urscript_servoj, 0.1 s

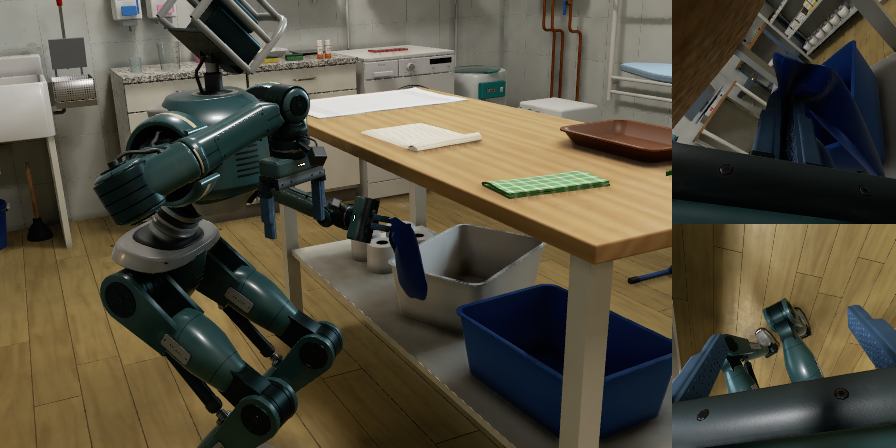R joints 100 68 -74 127 -72 107 -98, 330 -267 547, 0 0 -100, -34 -94 0, 110. L joints -49 31 5 129 19 12 -58, 345 259 369, 95 -30 1, -12 -42 -90, 7. Torso joints 180. Camera 860 -1364 944, -36 88 -31, 93 37 -5
servoj([1.7429, 1.1954, -1.2986, 2.2204, -1.2513, 1.8655, -1.7142]) # right
rq_move(0) # right
servoj([-0.8519, 0.5495, 0.0928, 2.2599, 0.3295, 0.2072, -1.0179]) # left
rq_move(238) # left
set_torso([0.180])

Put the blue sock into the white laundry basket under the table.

servoj([-0.8192, 0.5508, 0.1699, 2.2265, 0.2953, 0.1437, -1.0508]) # left
rq_move(244) # left
